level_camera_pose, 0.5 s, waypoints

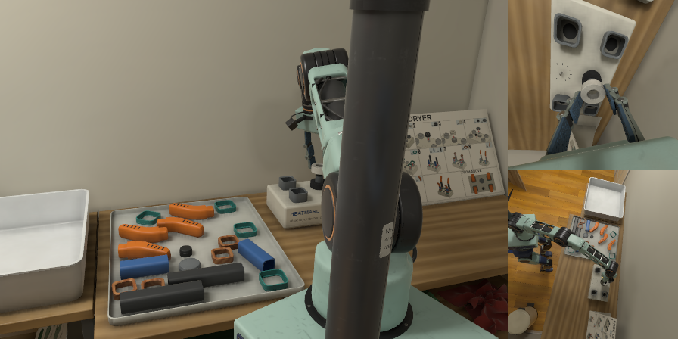R 204 456 1258, 18 97 19, -72 0 70, 50. Base. Camera 608, 0 35 94, 100 -1 0
R551614565518597519428500570050 B500500500

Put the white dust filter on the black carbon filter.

R551620565518597519428500570041
